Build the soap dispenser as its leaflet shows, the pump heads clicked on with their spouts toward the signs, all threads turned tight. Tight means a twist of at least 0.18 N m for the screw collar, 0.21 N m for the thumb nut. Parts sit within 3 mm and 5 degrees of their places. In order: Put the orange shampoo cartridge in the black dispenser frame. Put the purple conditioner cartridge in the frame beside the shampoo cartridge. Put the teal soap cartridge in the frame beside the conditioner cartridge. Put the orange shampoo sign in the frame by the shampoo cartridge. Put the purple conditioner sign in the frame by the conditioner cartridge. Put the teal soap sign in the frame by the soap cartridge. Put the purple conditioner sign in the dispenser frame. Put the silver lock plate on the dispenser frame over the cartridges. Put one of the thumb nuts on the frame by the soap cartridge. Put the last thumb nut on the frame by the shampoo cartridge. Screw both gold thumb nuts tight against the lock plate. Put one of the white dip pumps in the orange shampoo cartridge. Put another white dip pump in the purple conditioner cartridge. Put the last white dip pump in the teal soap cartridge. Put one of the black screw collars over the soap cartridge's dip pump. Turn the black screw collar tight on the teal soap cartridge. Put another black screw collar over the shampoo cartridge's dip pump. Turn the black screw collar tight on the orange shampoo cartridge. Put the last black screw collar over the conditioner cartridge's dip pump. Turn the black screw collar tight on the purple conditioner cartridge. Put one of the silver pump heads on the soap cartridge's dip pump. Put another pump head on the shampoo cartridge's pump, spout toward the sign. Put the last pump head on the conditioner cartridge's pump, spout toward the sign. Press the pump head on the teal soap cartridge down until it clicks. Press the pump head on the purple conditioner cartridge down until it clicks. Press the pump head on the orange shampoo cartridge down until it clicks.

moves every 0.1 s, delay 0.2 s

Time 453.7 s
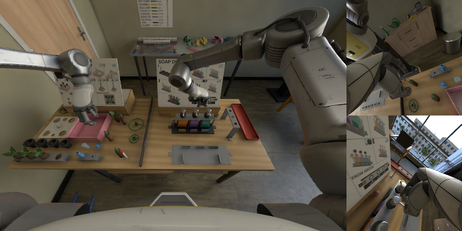C550 R536616363507600502599493509000t523548587i519553635m506547581r489543571e574526330 L407603332500600500480500598041t514478634i526421636m506421635r489457571e368516293 E500550

R528503496508487485500
R518508497504492490500
R509512499502497495500
R504512499
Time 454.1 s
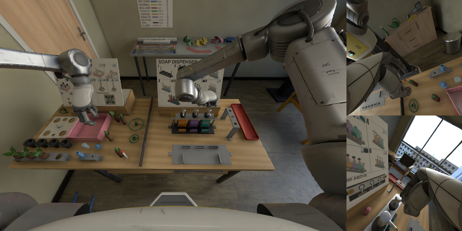C550 R548617363526595517592470526000t522548587i519552635m506547580r489543571e574521330 L407603333500600500480500598041t514478634i526421636m506421635r489457571e368516294 E500550

R501508499
hold
R501501498
R501502498
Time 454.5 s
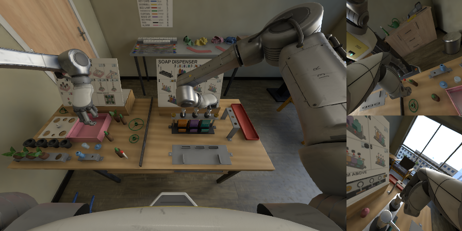C550 R550621363529594519590467527000t522548587i519552635m506547580r489543571e572524331 L407603332500600500480501598041t514478634i526421636m506421635r489457571e368516294 E500550

R501504499
R501504499
R501506499
R501509499
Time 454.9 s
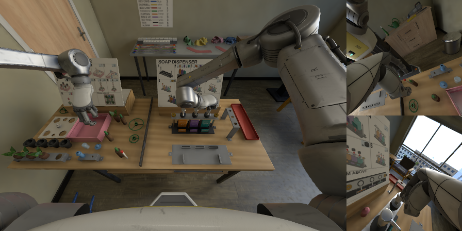C550 R550622363529594519591467527000t522548587i519552635m506547580r489543571e572525331 L407603333500600500480500598041t514478634i526421636m506421635r489457571e368516294 E500550

R502512499i500499500
R503515500e496508502
R503518501
R504519500i499501500
